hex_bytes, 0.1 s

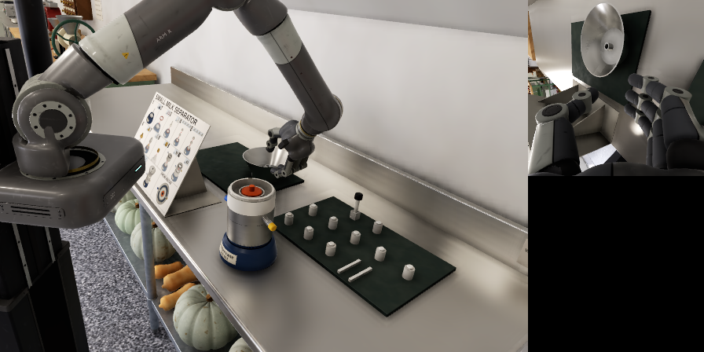R 74 466 1092, -34 74 58, 54 66 -52, 46, tips 0 -43 176, 30 29 178, 0 27 178, -30 28 178. Base. Camera 620, 3 44 90, 100 -6 0

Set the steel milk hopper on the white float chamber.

86C7E088581C877923C8780082B8018008008008008008008007F1800800800800
